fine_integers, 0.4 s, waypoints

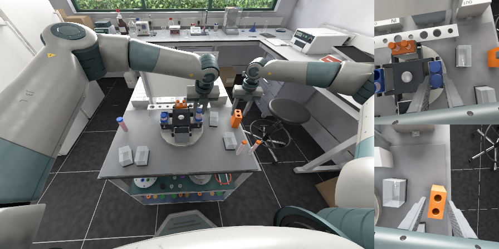R 613 -375 106, 0 0 -100, -28 -96 0, 54. L 595 -138 167, 27 -2 -96, -9 -100 0, 30. Base. Camera 134 -14 600, 66 -9 -75, -14 -99 0
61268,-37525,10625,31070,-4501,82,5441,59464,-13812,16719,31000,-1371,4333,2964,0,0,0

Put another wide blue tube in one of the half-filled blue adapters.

61259,-37536,10635,31074,-4503,88,5441,59365,-13768,14212,30987,-1388,4351,0,7,6,1
